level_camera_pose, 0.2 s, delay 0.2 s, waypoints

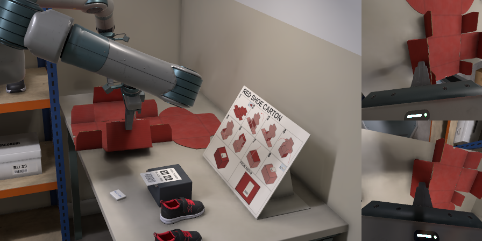R -165 770 1629, -10 94 33, -26 -35 90, 0. L -279 771 2026, 10 94 -32, 27 -34 -90, 0. Base. Camera 898, 1 42 91, 100 -3 0
R459693657490594533474465590000 L430693756510594468527466410000 B500500500

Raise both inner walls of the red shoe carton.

R453692676489591539474460588000 L436692738511592462526460412000
